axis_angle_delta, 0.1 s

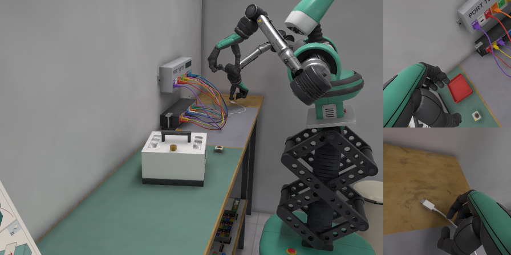R 461 -314 33, 23 -12 -97, -49 -87 -1, 7, tips 17 31 107, 18 63 108, 7 43 74, -10 40 66, -21 39 60. L 373 332 308, 0 0 -100, -100 0 0, 61, tips 15 -9 125, 21 -85 126, 4 -85 125, -12 -86 122, -27 -87 110. Base. Camera 54 1741 538, 29 -91 -30, -95 -31 1

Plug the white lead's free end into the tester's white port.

right position: 1.7 -2.5 -1.0; rotation: 0.17 0.50 -0.85 4.7; gripper: 0.7; thumb: 0.0 -0.1 0.1; index: 0.1 0.0 0.0; middle: 0.0 0.0 0.0; ring: 0.0 0.0 0.0; little: 0.0 0.0 0.0
left position: 0.0 0.0 0.0; gripper: 6.1; thumb: 0.0 0.0 0.0; index: 0.0 0.1 0.0; middle: 0.0 0.0 0.0; ring: 0.0 0.0 0.0; little: 0.0 0.0 0.0
base: 0.0 0.0 0.0
